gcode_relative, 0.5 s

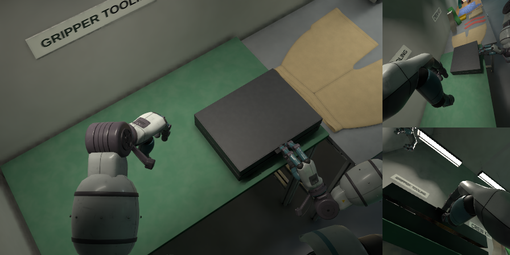R 547 47 81, 95 31 -7, 7 2 100, 6, tips 21 46 153, 30 71 155, 6 72 153. L 510 506 444, 0 0 -100, -74 67 0, 60, tips 22 -18 153, 30 -98 155, 6 -98 155. Base. Camera -41 510 1490, 48 -10 -87, -27 -96 -4

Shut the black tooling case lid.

T1 G91 G1 X-0.3 Y0.4 Z-6.4 A0.6 B-0.7 C0.1 S0.0
T2 G91 G1 X0.0 Y0.0 Z0.0 A0.0 B0.0 C0.0 S59.8
